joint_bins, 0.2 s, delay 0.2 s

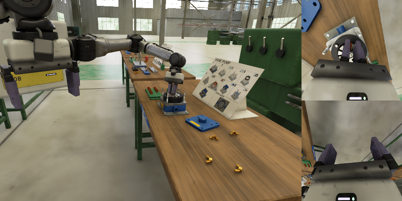R joints 105 26 -88 94 -76 98 -110, 519 -78 1131, 0 0 -100, 0 -100 0, 94. L joints 83 107 -95 104 109 -73 -77, 298 593 938, 11 -33 -94, -93 -36 1, 13. Torso joints 305. Camera 911 -175 1256, -66 66 -36, 70 72 2

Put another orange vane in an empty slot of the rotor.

128 128 128 128 128 128 128 255 134 141 124 128 130 113 96 35 127
